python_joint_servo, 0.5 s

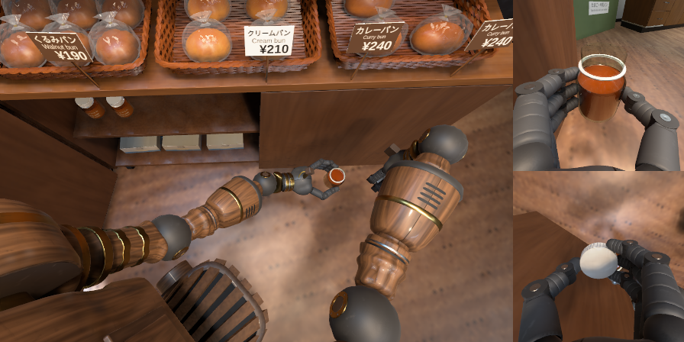R joints 53 -18 38 -11 -93 -166, 693 -38 552, 0 0 -100, -100 0 0, 42, tips 0 -30 144, 23 19 146, 0 30 146, -23 19 146. L joints 15 -5 44 -68 34 141, 652 57 390, 80 -56 -21, -57 -82 0, 50, tips 0 36 144, 23 -31 146, 0 -32 146, -23 -33 146. Torso joints 469. Camera 311 55 1254, 19 21 -96, 74 -68 0
right.servo_j([0.925, -0.312, 0.669, -0.184, -1.616, -2.894])
right.gripper.move(0.042)
right.move_thumb(0.000, -0.030, 0.144)
right.move_index(0.023, 0.019, 0.146)
right.move_middle(0.000, 0.030, 0.146)
right.move_ring(-0.023, 0.019, 0.146)
left.servo_j([0.254, -0.080, 0.770, -1.194, 0.599, 2.467])
left.gripper.move(0.050)
left.move_thumb(0.000, 0.036, 0.144)
left.move_index(0.023, -0.031, 0.146)
left.move_middle(0.000, -0.032, 0.146)
left.move_ring(-0.023, -0.033, 0.146)
torso.move(0.469)

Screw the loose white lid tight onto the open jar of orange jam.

right.servo_j([0.923, -0.312, 0.672, -0.185, -1.618, -2.894])
right.gripper.move(0.027)
right.move_thumb(0.000, 0.001, 0.132)
right.move_index(0.023, 0.000, 0.139)
right.move_middle(0.000, 0.009, 0.140)
right.move_ring(-0.023, 0.001, 0.139)
left.servo_j([0.440, -0.126, 0.699, -1.573, 0.784, 2.754])
left.gripper.move(0.035)
left.move_thumb(0.000, 0.000, 0.132)
left.move_index(0.023, -0.010, 0.141)
left.move_middle(0.000, -0.011, 0.141)
left.move_ring(-0.023, -0.013, 0.141)
